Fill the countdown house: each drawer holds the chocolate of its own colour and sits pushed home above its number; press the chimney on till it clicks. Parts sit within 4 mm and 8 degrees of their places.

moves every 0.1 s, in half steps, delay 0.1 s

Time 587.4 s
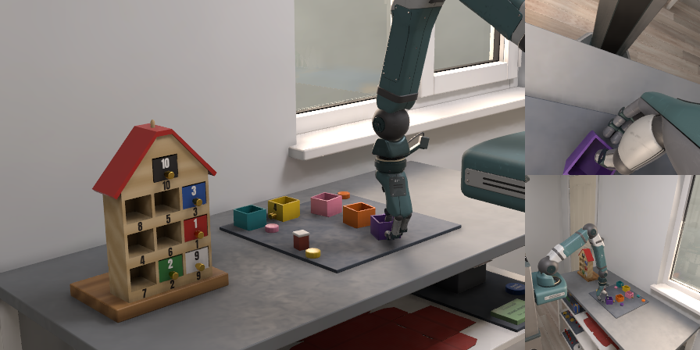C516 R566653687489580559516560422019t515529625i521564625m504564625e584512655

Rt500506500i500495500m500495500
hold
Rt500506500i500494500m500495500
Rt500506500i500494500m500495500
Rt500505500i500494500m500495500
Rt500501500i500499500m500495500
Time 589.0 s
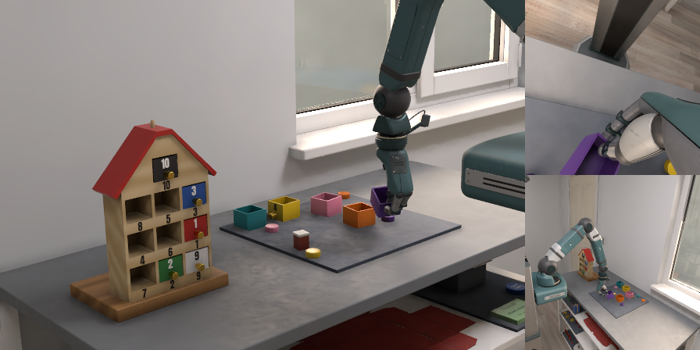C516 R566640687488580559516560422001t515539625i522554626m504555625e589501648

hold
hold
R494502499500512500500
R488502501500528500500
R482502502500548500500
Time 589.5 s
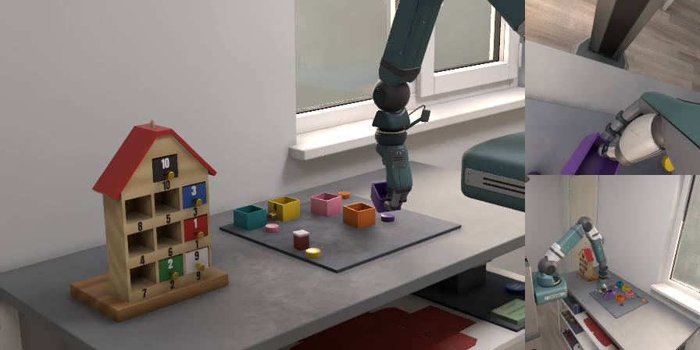C516 R566639688493580560510560421001t515539625i522554626m504555625e589502648

R476502504500566500500
R471502505500578500500
R471504505498582498500
R471504509498586498500
R471504509500586498500
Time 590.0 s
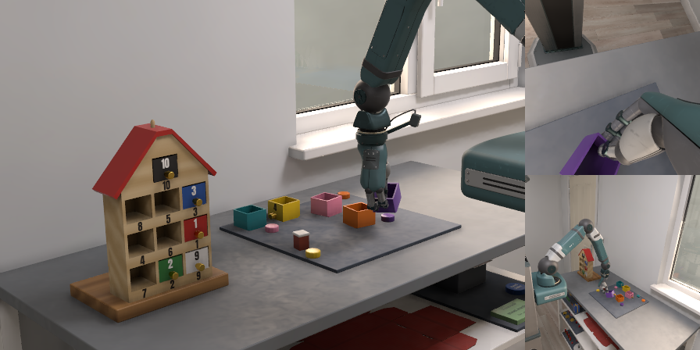C516 R561640688528580553464560428001t515539625i522554626m504555625e585505649

R473504509500586498500
R475504510502588498500
R477506512502590498500
R477506514502590498500
R479506512500590498500
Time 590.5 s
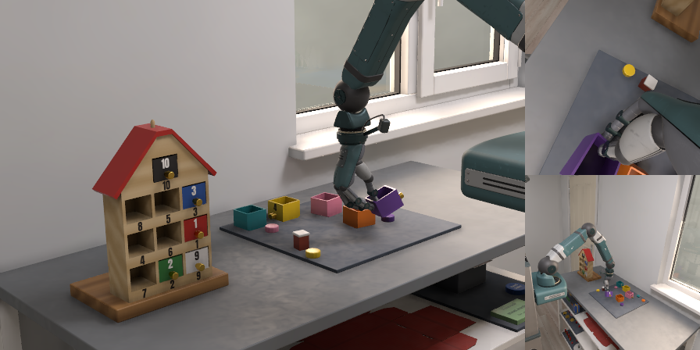C516 R554641690561579510423561484001t515539625i522554626m504555625e581513653

R479506512500590498500
R481508512502590498500
R483508510502590498500
R483510510502592496500
R485512511502590496500
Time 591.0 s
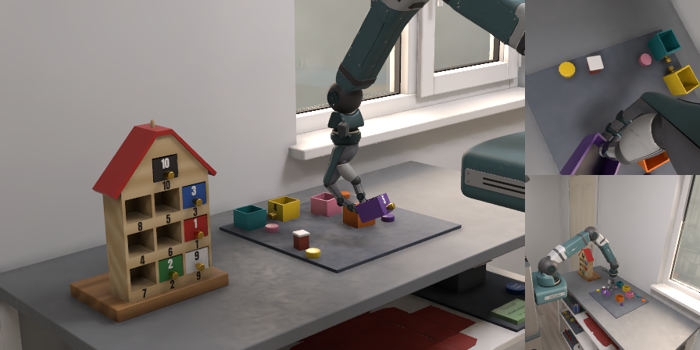C516 R548643691549578460439563548001t515539625i522554626m504555625e580518657

R487516509502588496500
R487518507502586496500
R487524505502572496500
R490530503502556498500
R494530501502534498500
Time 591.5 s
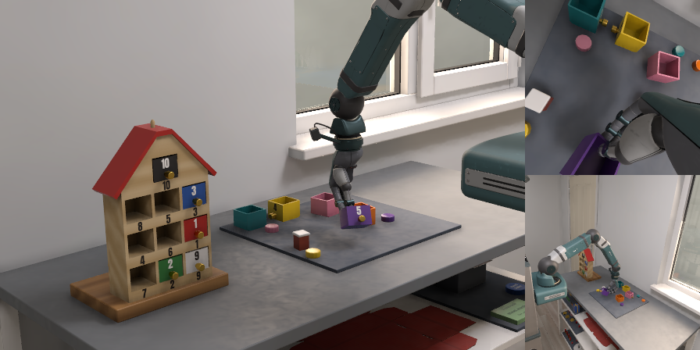C516 R543648692511577437491564577001t515539625i522554626m504555625e580522660

R498526500500516500500t501503499i500498500m500499500
R500516500t500501500i500499500m500499500
Rt500499500i500501500m500501500
Rt500497500i500503500m500503500
R500500498t500495500i500506500m500506500
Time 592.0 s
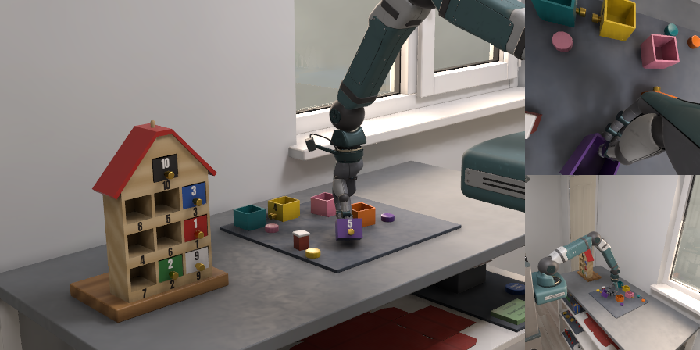C516 R542653692504577437500563577003t515538625i522555626m504556625e579525661

Rt500487499i500514500m500512500
R500500500500500500500t500489499i500510499m500508500
Rt500494500i500505500
Rt500499500
R500496500t500496500i499504500m500505500
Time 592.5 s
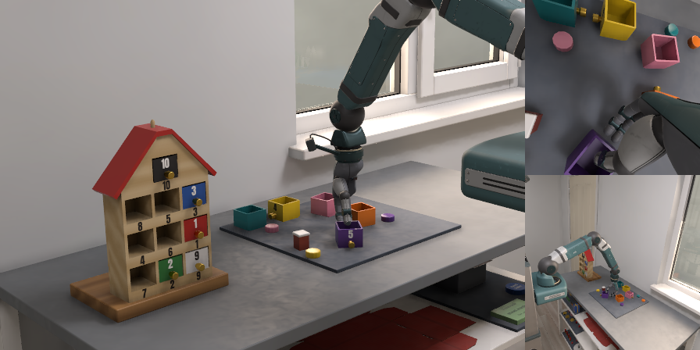C516 R542653692504577437500563577026t515526625i522567626m504566625e579525661

R504480502502500502500t500494500i499506500m500507500
R511464507506502505500
R532452523521508516500i500503500
R555452539536512527500
R574466549547516533500
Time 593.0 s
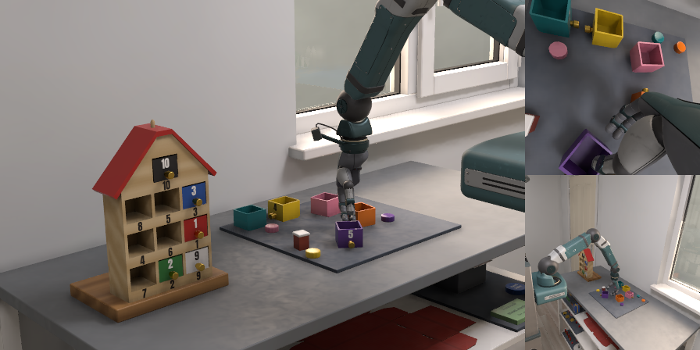C516 R546645696495584446498554584037t515521625i521573626m504573626e587513658

R581482556553520533500
R583496558557520532500
R581506556557518530500
R570514547550516523500
R557520538542514518500
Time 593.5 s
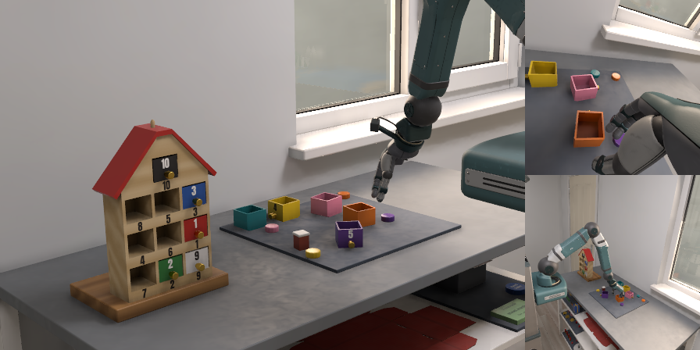C516 R564642711465593490503512599038t515520625i521573626m504573626e598508661

R538524524527508511500
R519522512514504505500
R508514505
R504506502
hold
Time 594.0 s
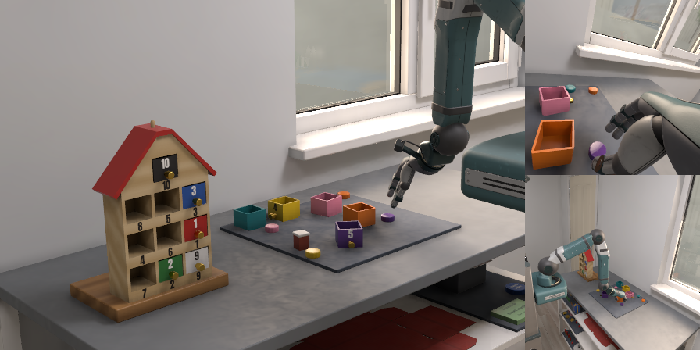C516 R572647718457589513510490599038t515520625i521573626m504573626e601517669

hold
R489508513500498500500
R478516524
R478534520500498500500
R487546513500498500500
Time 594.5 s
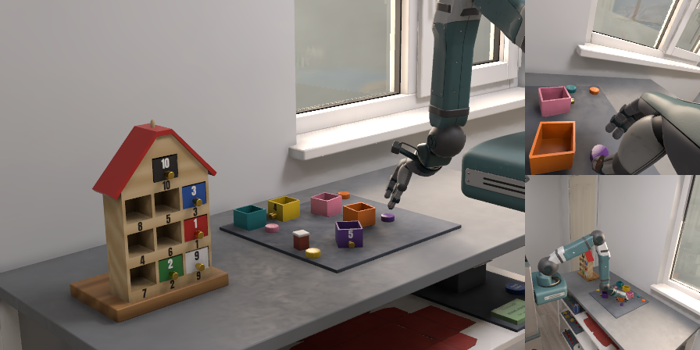C516 R569650721457589513509490599038t515520625i521573626m504573626e599522671

R493540505
R498526502t500507500i500494500m500495500
R500514500
Rt500507500i500494500m500495500
Rt501503499m500499499
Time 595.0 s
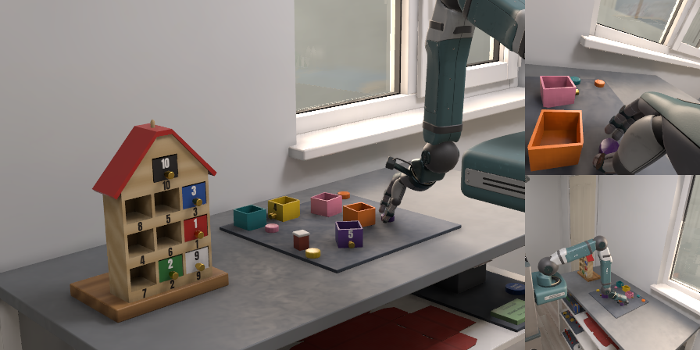C516 R568658722457589512508490599027t515526625i521568626m504569626e597528673

R502496500t501506498i500496499m500498499
R500478498t500504499
R497458494500498500500m500497500
R484434478500494500500
R468424455500490500500
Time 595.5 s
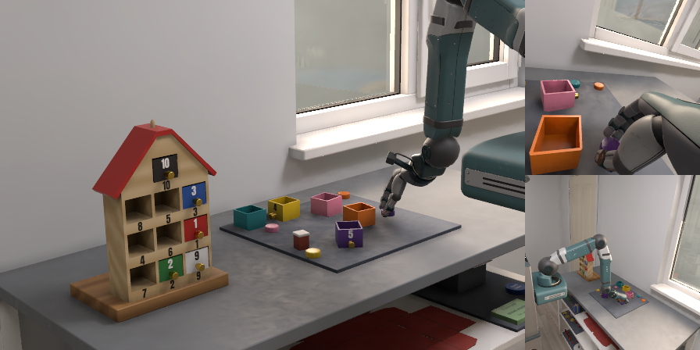C516 R567651721457589512507490599023t515528624i521564625m504568626e598520669

R451440427500482500500m500497499
R433464405500476500500t500504499
R423484396500474500500i500499500
R423496396500472500500m500497499
R432508407498474500500
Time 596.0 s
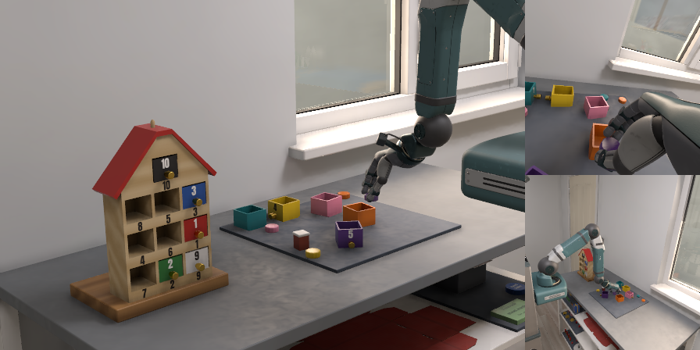C516 R552640699456590504488490599022t515529624i521564625m504568626e588510656

R445518424498480500500i500499500m500496499
R465522450500486502500
R480520476
R491514489
Rt499503500m501497499
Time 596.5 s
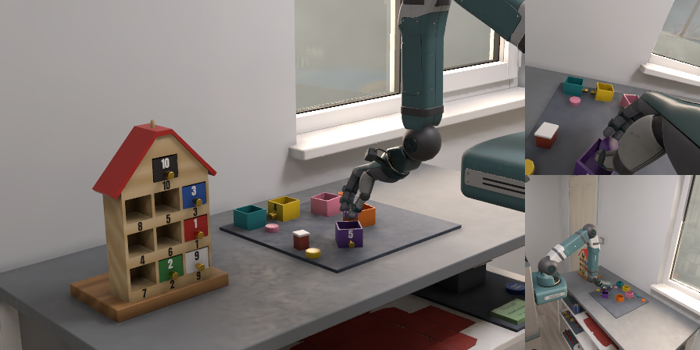C516 R543644685455589498475489596022t515529624i521563625m504568626e581513654

hold
hold
R498508500t499502499i500501500m500498499
R498516500t500501499
R498514500t500501500m500499500
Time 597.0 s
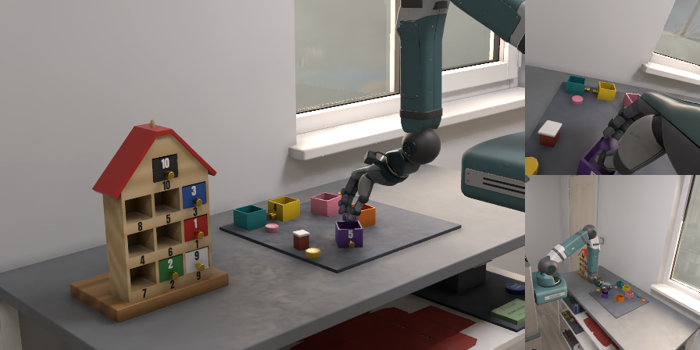C516 R542646684455589498475490596023t515528624i521563625m504568626e580516655

Rt500499500m500501500
R500500500500500500500t500497500i500503500m500503500
Rt500495500i500505500m500505500
Rt500493500i500508500m500506500
Rm500503500
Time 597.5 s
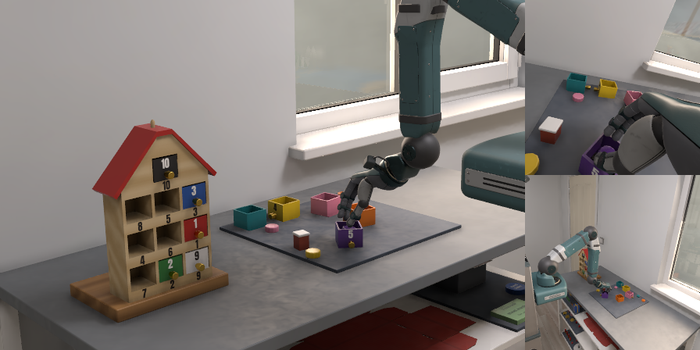C516 R542647684455589498475490596031t515524624i521568625m504572626e579516655

Rt500497500
R502500500t501495500i500506501m500503500
R512496499t501489500i500512501m500510500
R520494496500502500500i500511500
R522494496500504500500
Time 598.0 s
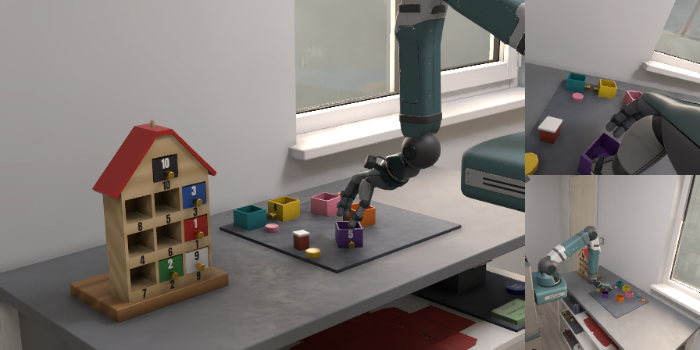C516 R544646684455589498476490596052t515514625i521580626m504580626e580515655

R518496496
hold
hold
hold
R495500514
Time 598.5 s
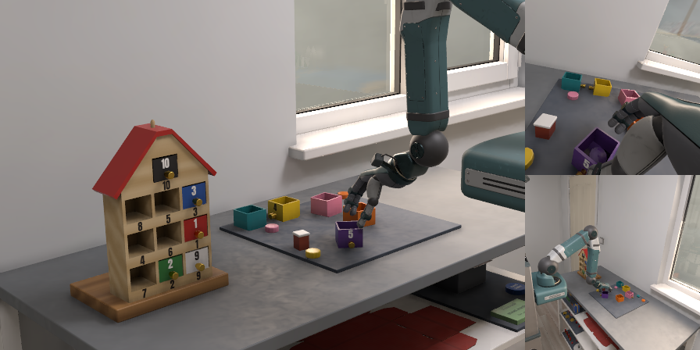C516 R547646683455589499477490597060t515509624i521584625m504584626e581515655

R487500529500502500500
R482506542500504500500
R481512548500504500500
R486526539
R492536521500502500500
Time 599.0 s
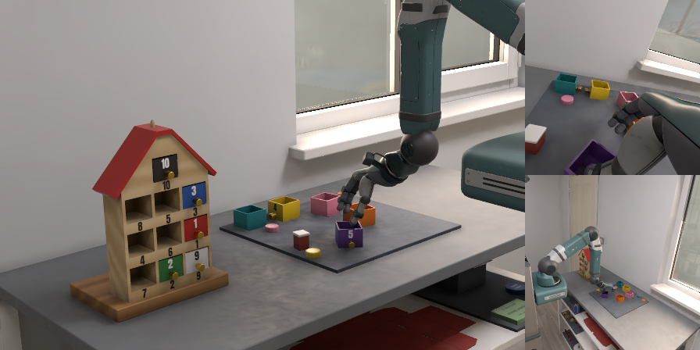C516 R542648693455589500479490597060t515509624i521584625m504584626e581518658

R497532510
R500520504
R502510500
hold
Rt499500500
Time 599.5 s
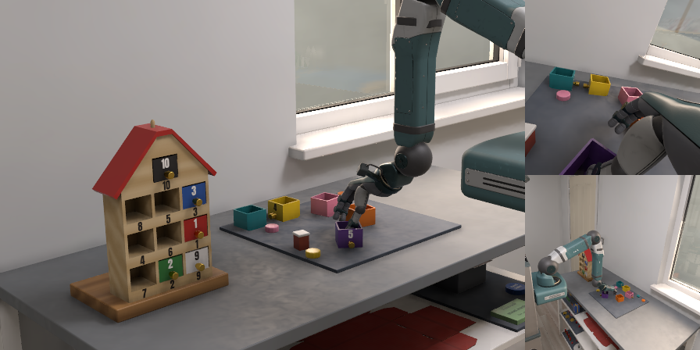C516 R542653694455589500480490597059t516510624i521584625m504584626e580523660

Rt498499500
hold
R498502500
R494502501500498500500
R492502501
R494502499t498499500
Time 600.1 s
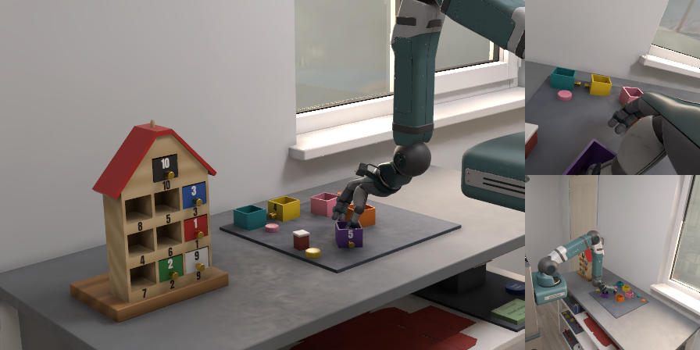C516 R541653694455589499479490597060t515510624i521584625m504584626e580523660

hold
R502500500
R504490500
R506478499
R513464489t501500500
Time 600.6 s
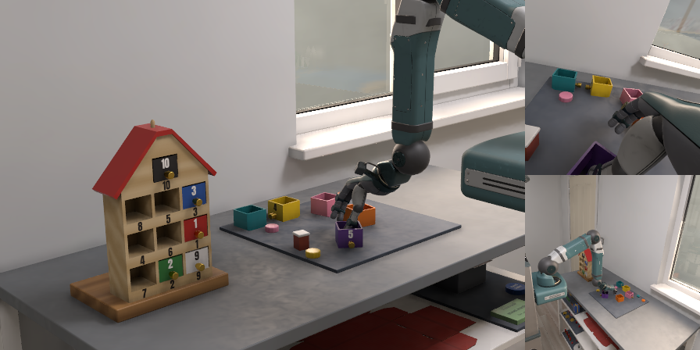C516 R540652694455589499479490597060t514509624i521584625m504584626e579522659

R518460478
R528474462
R532492455
R528502462
R516502475
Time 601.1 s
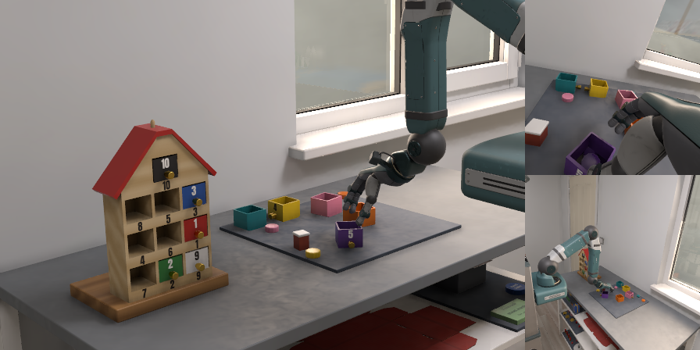C516 R548646685455589500479490597060t515509624i521584625m504584626e582515656

R507502489
hold
hold
hold
R498494498507490493500
R494488495513480485500
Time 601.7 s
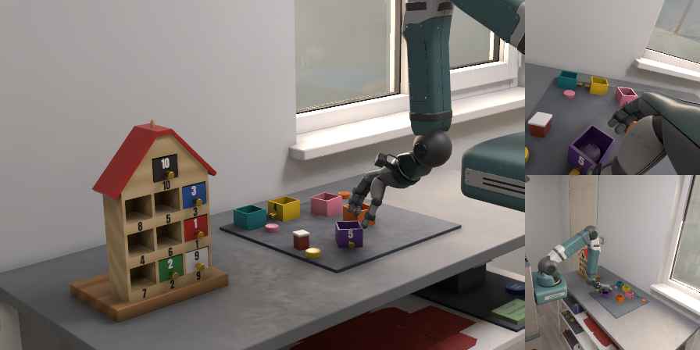C516 R549646684456590500478490597060t515509624i521584625m504584626e582514656

R491486493522470478500
R489488493531460471500
R487488491535454467500
R487488489535452465500
R487490487535452465500
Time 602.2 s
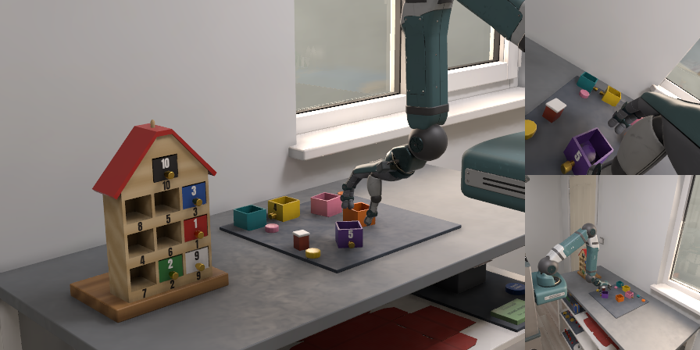C516 R547643683475596510447477582060t515509624i521584625m504584626e582511652

R487492487535454467500
R489494489537454467500
R489494487539452468500
R489496487539454468500
R489496487539454468500
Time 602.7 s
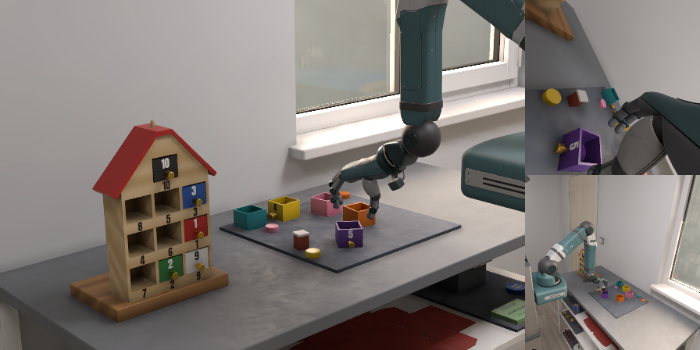C516 R545641681495592538411479541060t515509624i521584625m504584626e579509648

R491498489537458471500
R493502489535462475500
R495524491526470478500
R497546494519480486500
R498564498511488493500
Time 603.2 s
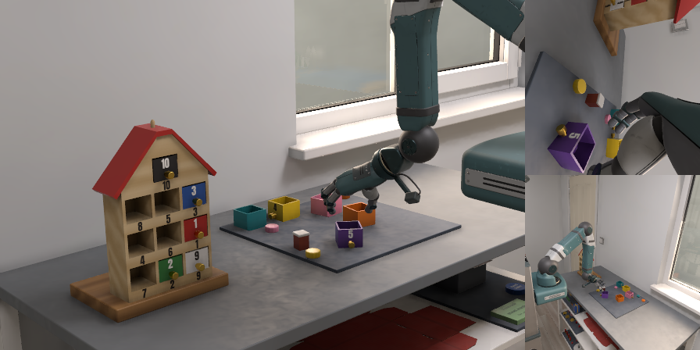C516 R543643679498575566400498499060t515509624i521584625m504584626e573515647

R498566498504496496500
R500552498
R500532498500500500500t500505500i500495500m500495500
hold
R500502500t500505500i500495500m500495500
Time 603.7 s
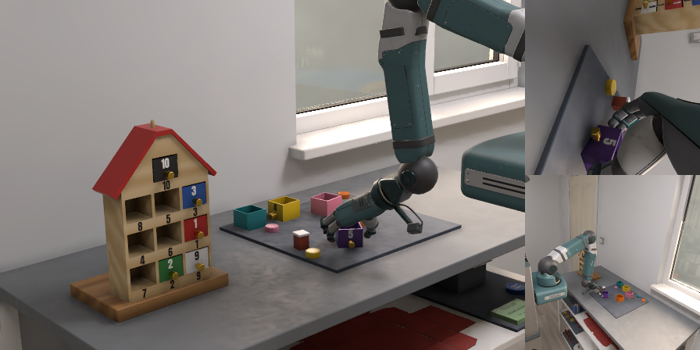C516 R543656679497573569400501495058t515510624i521583625m504583626e568526651

R500500500t500504500i500495500m500494500
Rt500504500i500495500m500494500
Rt500500499i500499500m500499500
Rt500506500i500498500m500499499
Rt501512499i500495500m500498499
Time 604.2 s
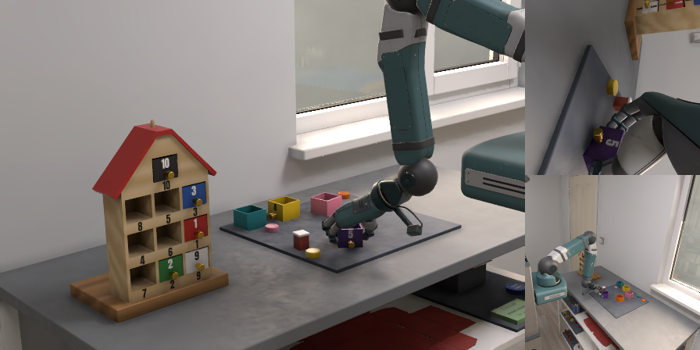C516 R543656679497573568400500495050t515513624i521578625m504577626e568527651

Rt501515499i500493499m500496499
Ri500492499m500495499
Rt501514498i500490498m500493498
hold
hold
R496488496500498500500i499492499m500494499
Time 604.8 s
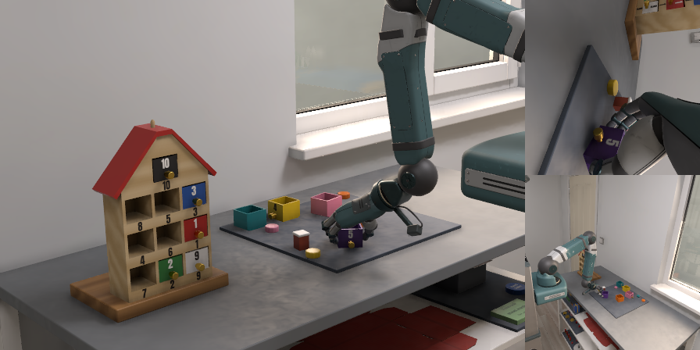C516 R543656679497573568400500495047t515515625i521577625m504577625e568527651

R489474487500496500500
R475460469500490500500
R458454452500484500500
R442448434500478500500
R433446423500474500500
